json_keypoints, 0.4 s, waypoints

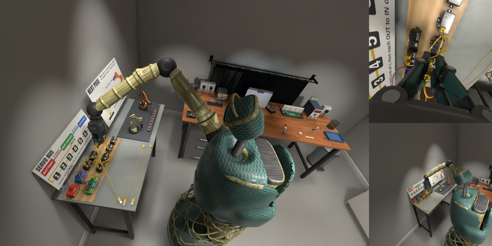R 822 -214 177, 1 24 -97, -100 8 1, 13. Base. Camera 402 508 1140, -10 -71 -70, -99 0 15
{"arm": {"points": [821.0, -241.9, 293.3, 838.2, -214.8, 176.5, 805.4, -212.2, 176.9]}, "base": [0.0, 0.0, 0.000]}

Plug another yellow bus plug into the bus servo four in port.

{"arm": {"points": [890.6, -241.3, 233.4, 903.0, -212.3, 117.2, 883.0, -210.6, 117.2]}, "base": [0.1, 0.0, 0.000]}
